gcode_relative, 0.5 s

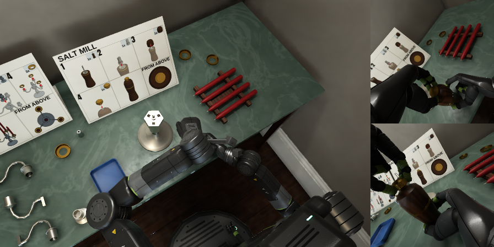R 436 -55 62, 32 88 -34, 94 -34 0, 38, tips 15 21 124, 23 73 125, 6 74 125, -10 42 56, -22 42 51. L 436 -53 173, -1 0 -100, -91 42 1, 17, tips 13 -32 124, 24 -65 125, 6 -62 124, -10 -40 61, -21 -39 55. Base. Camera 170 187 1055, 33 -25 -91, -50 -86 6

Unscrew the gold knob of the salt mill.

T1 G91 G1 X-0.2 Y0.0 Z0.7 A0.0 B0.0 C0.0 S23.2
T2 G91 G1 X-0.2 Y-1.7 Z0.0 A-0.2 B-0.2 C57.7 S1.1
T2 M100 (thumb) 0.9 -3.9 -3.0
T2 M100 (index) -0.1 2.1 -1.0
T2 M100 (middle) 0.2 2.1 -1.0
T2 M100 (ring) 0.2 -0.7 -4.0
T2 M100 (little) -0.7 -0.1 -2.2
